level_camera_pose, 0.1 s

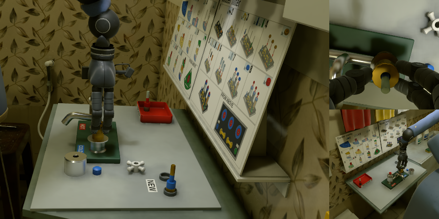R -137 407 1014, -1 100 0, 28 0 -96, 30, tips 0 -27 176, 15 26 178, -15 26 177. Camera 510, 3 33 94, 100 -10 0
R466602504499600500528500404030t500500500i500500500m500500500

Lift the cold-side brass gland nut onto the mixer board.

R466601503499600500565500424016t500520493i500482494m500483494
